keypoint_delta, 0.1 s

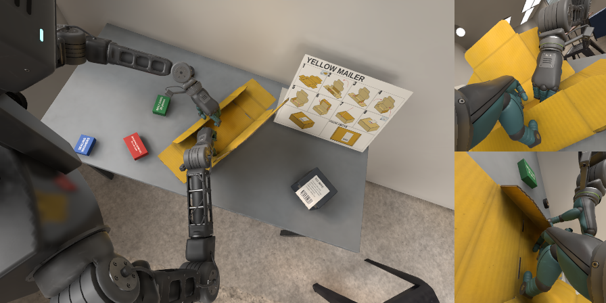R 68 911 363, 52 84 14, -26 0 97, 29, tips 16 16 107, 16 78 108, 6 44 75, -10 40 66. L 54 865 434, 28 93 -24, -71 37 60, 30, tips 16 -16 107, 16 -78 108, 6 -44 74, -10 -40 66. Base. Camera 913, 13 93 34, 99 -14 0

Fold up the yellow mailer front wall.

R498516497501499487497502503t506496500i499510503m500500500r500500500 L499501499503498496497501501t499499500i500503500m500500499r500500501 B500500500
